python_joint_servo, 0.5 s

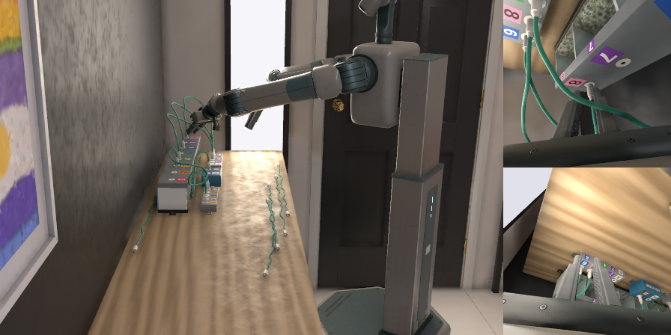R joints 80 37 -91 82 90 -53 -15, 759 -149 154, 27 41 -87, -84 54 -1, 22. L joints 74 19 -89 64 38 -38 52, 924 75 151, 76 -22 -61, 28 96 1, 22. Torso joints 782. Base. Camera -859 2262 827, 53 -80 -29, -83 -56 1
right.servo_j([1.400, 0.642, -1.596, 1.428, 1.568, -0.917, -0.255])
right.gripper.move(0.022)
left.servo_j([1.284, 0.328, -1.545, 1.112, 0.663, -0.664, 0.904])
left.gripper.move(0.022)
torso.move(0.782)
base.move(0.000, 0.000, 0.000)

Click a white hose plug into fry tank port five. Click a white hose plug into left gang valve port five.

right.servo_j([1.484, 0.631, -1.734, 1.585, 1.521, -1.236, -0.239])
left.servo_j([1.417, 0.354, -1.625, 1.370, 1.081, -0.891, 0.630])
torso.move(0.783)
